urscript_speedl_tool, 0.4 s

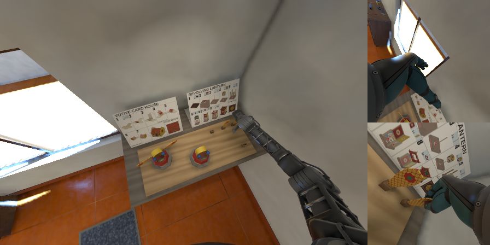R 403 802 437, 47 87 17, -33 0 94, 0, tips 15 39 124, 24 54 125, 7 54 125, -10 40 61. L -378 147 129, 22 54 81, 95 -31 -6, 96, tips 15 12 123, 21 -106 124, 4 -106 125, -13 -107 122. Base. Head -9 63. Camera 927, 0 89 45, 100 0 0

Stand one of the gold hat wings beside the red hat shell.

speedl(in_tool([-0.020, -0.001, -0.035, 0.00, 0.00, 0.00]), a=5) # right
rq_move(255) # right
set_thumb([0.000, 0.000, 0.000]) # right
set_index([0.000, 0.000, 0.000]) # right
set_middle([-0.001, -0.003, -0.001]) # right
set_ring([0.000, 0.001, -0.009]) # right
speedl(in_tool([0.000, 0.000, 0.000, 0.00, 0.00, 0.00]), a=5) # left
rq_move(0) # left
set_thumb([0.000, 0.000, 0.000]) # left
set_index([0.000, 0.000, 0.000]) # left
set_middle([0.000, 0.000, 0.000]) # left
set_ring([0.000, 0.000, 0.000]) # left
set_base([0.000, 0.000, 0.000])
set_head([0.00, 0.00])
